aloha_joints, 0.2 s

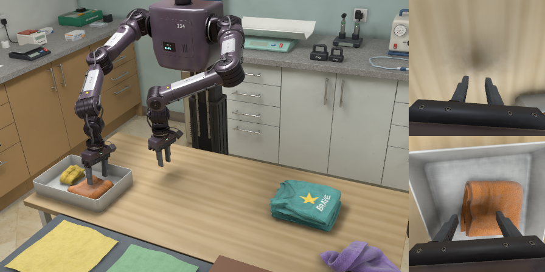R joints 71 6 -89 38 -65 -15 -153, 639 -90 44, 16 0 -99, 99 0 16, 75. L joints 77 28 -102 91 -72 -12 53, 452 101 60, 0 0 -100, 99 -17 0, 32. Torso joints 822. Base. Camera 1689 1007 985, -76 -44 -47, -47 88 -5
[1.341, 0.487, -1.783, 1.595, -1.253, -0.215, 0.925, 0.29, 1.240, 0.112, -1.549, 0.655, -1.143, -0.263, -2.666, 0.69, 0.822, 0.000, 0.000, 0.000]

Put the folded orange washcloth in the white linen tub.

[1.341, 0.487, -1.783, 1.595, -1.253, -0.215, 0.925, 0.29, 1.249, 0.071, -1.550, 0.580, -1.179, -0.233, -2.689, 0.69, 0.822, 0.000, 0.000, 0.000]
